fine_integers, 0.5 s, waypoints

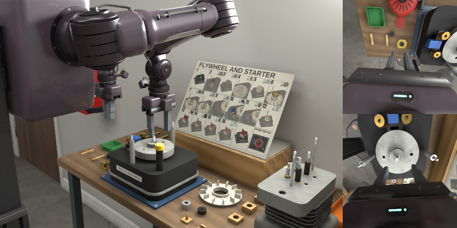R 425 -26 195, 0 0 -100, 100 -1 0, 62. L 399 218 198, 0 0 -100, -1 -100 0, 20. Base. Camera -332 -818 598, 68 66 -30, 70 -72 0
42482,-2649,19511,-22287,-22134,29,6158,39934,21823,19785,31366,-161,8,2047,0,0,0

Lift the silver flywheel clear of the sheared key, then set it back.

41806,-547,19507,-22261,-22120,15,6158,39933,21812,19793,31362,-163,10,2086,4,-8,-3
